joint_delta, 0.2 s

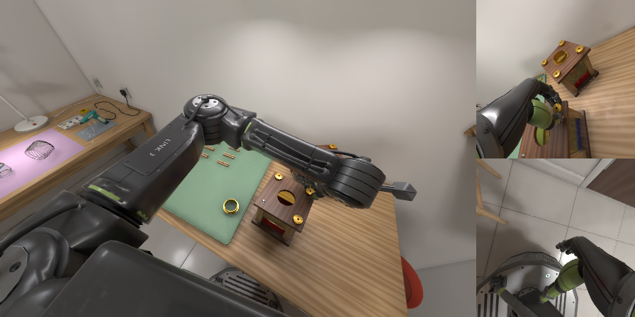R joints -35 14 -4 41 -92 8 -135, -63 -312 444, 37 52 -77, -37 -67 -64, 96, tips 15 -12 123, 21 106 124, 4 106 125, -13 107 122, -28 104 102. L joints 91 -3 -92 105 57 -104 113, 391 -102 1016, 0 0 -100, -99 -15 0, 17, tips 16 -31 124, 24 -62 125, 6 -64 125, -10 -40 64, -21 -39 58. Torso joints 457. Base. Head 19 48. Camera 94 23 1425, 63 22 -74, 32 -95 0

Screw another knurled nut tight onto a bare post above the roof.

R500500499501499499502500i500500500r500500500 L503562499553476612345485t500485495i499506498m500512495r500500497l501500497 B500500500
